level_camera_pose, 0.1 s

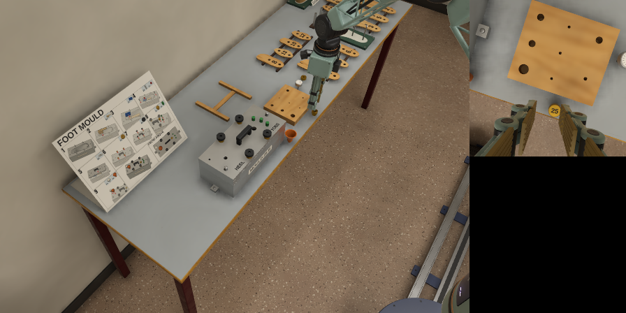R 321 1098 1150, -1 100 -1, 43 2 90, 39. Base. Camera 1187, 0 79 62, 100 -1 0
R580775537499600499543502590039 B500500500

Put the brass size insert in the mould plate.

R583779539500600500544500590039
